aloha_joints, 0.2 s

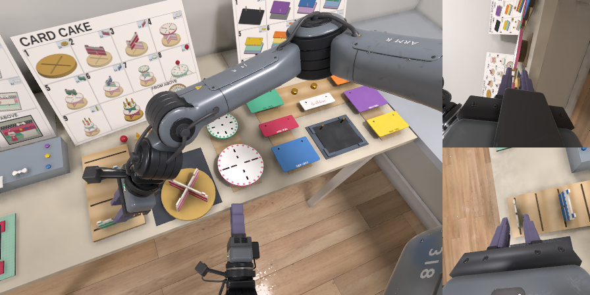R joints 66 19 -90 93 -45 -25 -94, 488 90 79, 27 49 -83, 88 -48 0, 30. L joints -16 18 -54 94 9 19 -90, 297 -100 18, 67 -74 0, 0 0 -100, 20. Torso joints 538. Base. Camera 231 82 646, 30 -41 -86, -75 -65 5
[-0.272, 0.308, -0.946, 1.645, 0.153, 0.330, -1.570, 0.21, 1.155, 0.332, -1.580, 1.622, -0.793, -0.437, -1.646, 0.32, 0.538, 0.000, 0.000, 0.000]

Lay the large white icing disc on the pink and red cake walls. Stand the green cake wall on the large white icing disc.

[-0.272, 0.308, -0.946, 1.645, 0.152, 0.330, -1.570, 0.21, 1.153, 0.320, -1.584, 1.596, -0.779, -0.419, -1.673, 0.32, 0.538, 0.000, 0.000, 0.000]
